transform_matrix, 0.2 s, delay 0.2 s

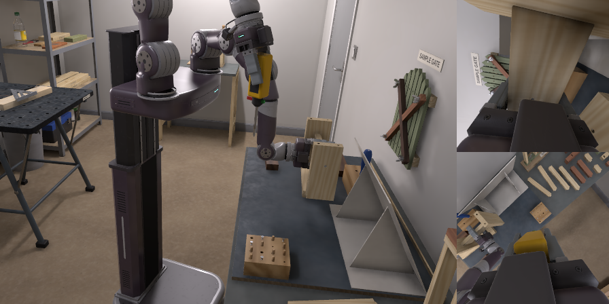R 416 -288 1352, 37 -11 -92, -28 -96 0, 46. L 590 69 1029, 97 25 0, 1 -1 -100, 74. Base. Camera 657 -1226 1572, -30 86 -41, 94 35 6
right matrix: 0.885 -0.285 0.367 0.416 -0.264 -0.959 -0.107 -0.288 0.382 -0.002 -0.924 1.352; gripper: 0.046
left matrix: 0.247 0.006 0.969 0.590 -0.969 -0.005 0.247 0.069 0.006 -1.000 0.004 1.029; gripper: 0.074
base: 0.000 0.000 0.000

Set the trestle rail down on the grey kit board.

right matrix: 0.886 -0.285 0.367 0.415 -0.264 -0.959 -0.107 -0.287 0.382 -0.002 -0.924 1.352; gripper: 0.036
left matrix: 0.258 -0.006 0.966 0.590 -0.966 0.008 0.258 0.071 -0.009 -1.000 -0.003 1.021; gripper: 0.064
